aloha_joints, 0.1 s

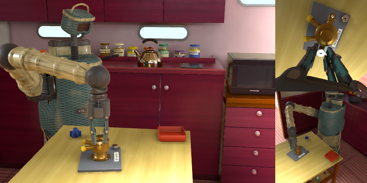R joints 122 18 58 70 126 83 56, 885 -52 115, 0 0 -100, 25 97 0, 27. Torso joints 401. Base. Camera 2112 -328 610, -92 32 -24, 33 94 0
[2.137, 0.306, 1.012, 1.230, 2.198, 1.446, 0.983, 0.24, 0.401, 0.000, 0.000, 0.000]

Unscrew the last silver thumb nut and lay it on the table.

[2.174, 0.282, 0.941, 1.230, 2.261, 1.413, 1.428, 0.24, 0.401, 0.000, 0.000, 0.000]
